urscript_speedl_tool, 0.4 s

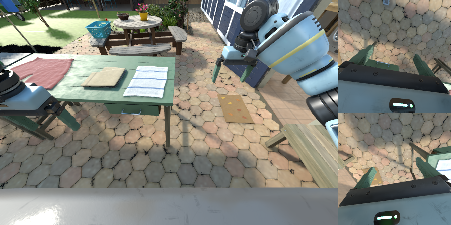R 251 274 414, 0 100 1, -100 0 0, 110. L -326 267 175, 0 100 0, -100 0 0, 110. Base. Head 0 50. Camera 1345, 0 77 64, 100 0 0

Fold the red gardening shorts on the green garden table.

speedl(in_tool([0.000, 0.000, 0.000, 0.00, 0.00, 0.00]), a=5) # right
rq_move(0) # right
speedl(in_tool([0.000, 0.000, 0.000, 0.00, 0.00, 0.00]), a=5) # left
rq_move(0) # left
set_base([0.012, 0.038, -0.005])
set_head([0.00, 0.00])
